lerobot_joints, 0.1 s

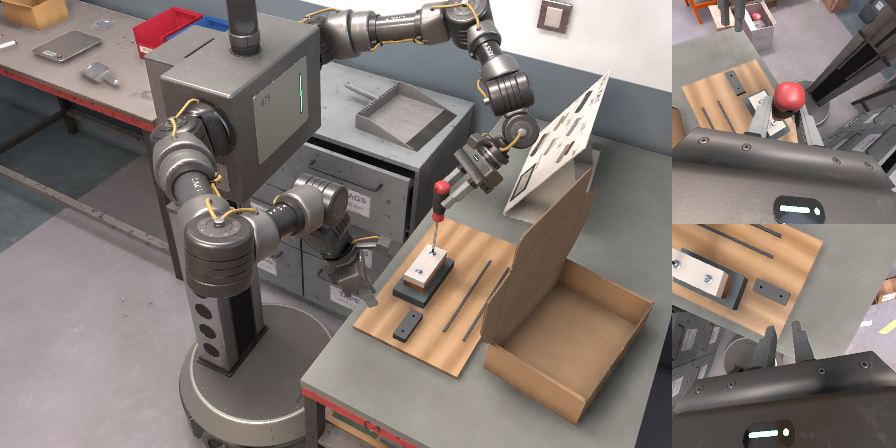R joints 104 47 -108 136 -64 -20 -36, 462 -224 148, 37 22 -90, 53 -85 1, 22. L joints 108 14 -118 78 -41 65 -140, 512 29 239, -53 -51 -68, -71 71 1, 32. Torso joints 776. Base. Camera 813 -1037 1114, -35 66 -66, 88 47 0
{"right_j1.pos": 103.8, "right_j2.pos": 46.6, "right_j3.pos": -107.5, "right_j4.pos": 136.3, "right_j5.pos": -63.9, "right_j6.pos": -19.9, "right_j7.pos": -36.1, "right_grip.pos": 20, "left_j1.pos": 108.0, "left_j2.pos": 14.5, "left_j3.pos": -117.8, "left_j4.pos": 77.6, "left_j5.pos": -41.0, "left_j6.pos": 64.8, "left_j7.pos": -139.9, "left_grip.pos": 29, "t1.pos": 775.6, "forward.pos": 0.0, "left.pos": 0.0, "turn_left.pos": 0.0}

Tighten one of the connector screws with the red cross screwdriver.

{"right_j1.pos": 103.7, "right_j2.pos": 46.6, "right_j3.pos": -107.5, "right_j4.pos": 136.1, "right_j5.pos": -63.8, "right_j6.pos": -19.8, "right_j7.pos": -36.2, "right_grip.pos": 20, "left_j1.pos": 107.7, "left_j2.pos": 14.3, "left_j3.pos": -118.0, "left_j4.pos": 77.6, "left_j5.pos": -40.8, "left_j6.pos": 64.6, "left_j7.pos": -140.3, "left_grip.pos": 18, "t1.pos": 775.3, "forward.pos": 0.1, "left.pos": 0.0, "turn_left.pos": 0.0}
